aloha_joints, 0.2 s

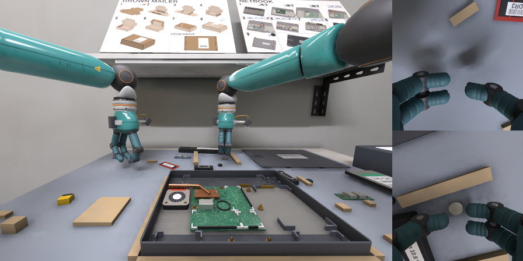R joints 112 37 -84 55 98 -82 -124, 646 -105 830, 0 1 -100, -97 26 0, 18, tips 0 -18 129, 12 17 130, -12 16 130. L joints 104 61 -76 89 -86 85 -74, 556 198 834, -4 0 -100, -57 -82 2, 16, tips 0 17 129, 12 -16 131, -12 -16 131. Torso joints 393. Base. Head 0 8. Camera 189 0 978, 99 0 -14, 0 -100 0
[1.810, 1.070, -1.335, 1.558, -1.503, 1.485, -1.289, 0.13, 0.000, 0.017, 0.129, 0.012, -0.016, 0.131, -0.012, -0.016, 0.131, 1.960, 0.653, -1.472, 0.957, 1.703, -1.438, -2.160, 0.14, 0.000, -0.018, 0.129, 0.012, 0.017, 0.130, -0.012, 0.016, 0.130, 0.393, 0.000, 0.000, 0.000, -0.002, 0.138]

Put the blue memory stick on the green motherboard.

[1.819, 1.051, -1.361, 1.352, -1.497, 1.470, -1.083, 0.13, 0.000, 0.017, 0.129, 0.012, -0.016, 0.131, -0.012, -0.016, 0.131, 1.960, 0.651, -1.472, 0.953, 1.704, -1.440, -2.162, 0.14, 0.000, -0.018, 0.129, 0.012, 0.017, 0.130, -0.012, 0.017, 0.130, 0.393, 0.000, 0.000, 0.000, -0.001, 0.139]
